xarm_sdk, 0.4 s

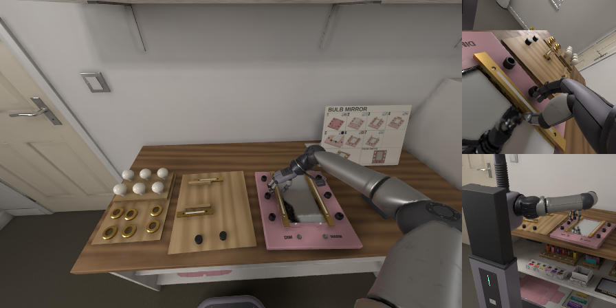R 485 -219 57, -6 1 -100, -2 100 2, 31, tips 13 17 104, 20 61 105, 5 61 105, -8 34 51. Base. Head -3 43. Camera 134 -6 599, 73 -4 -68, -5 -100 0
arm.set_servo_cartesian([485.1, -219.1, 57.0, 179.1, -3.6, -178.7])
arm.set_gripper_position(330)
arm.move_thumb(12.7, 17.4, 104.5)
arm.move_index(20.1, 61.0, 105.1)
arm.move_middle(5.1, 61.5, 105.4)
arm.move_ring(-8.4, 33.8, 51.0)
base.move(0.0, 0.0, 0.0)
head.move(-2.9, 42.9)

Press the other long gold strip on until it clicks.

arm.set_servo_cartesian([472.6, -209.5, 59.5, 179.4, -1.9, -160.6])
arm.set_gripper_position(358)
arm.move_thumb(12.7, 16.0, 104.4)
arm.move_index(20.1, 62.0, 105.1)
arm.move_middle(5.1, 62.8, 105.4)
arm.move_ring(-8.4, 33.9, 54.4)
base.move(0.0, 0.1, 0.0)
